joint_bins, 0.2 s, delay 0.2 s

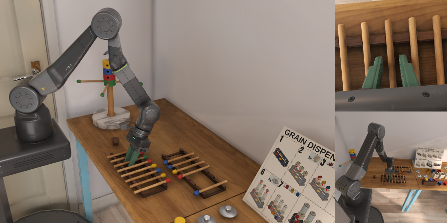R joints 30 55 94 -15 53 161, 355 -296 21, -41 0 -91, 0 100 0, 26. Torso joints 484. Camera -113 -1326 800, 48 76 -44, 85 -52 2

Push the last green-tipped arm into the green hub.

128 128 127 129 130 127 0 128
